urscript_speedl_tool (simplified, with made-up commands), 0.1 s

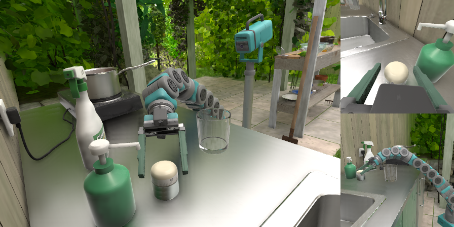R -36 252 342, 2 44 -90, -100 0 -2, 76. Camera 1222, -3 36 93, 100 8 0

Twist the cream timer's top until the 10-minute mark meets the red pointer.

speedl(in_tool([0.000, 0.000, 0.000, 0.00, 0.00, 0.00]), a=5)
rq_move(139)
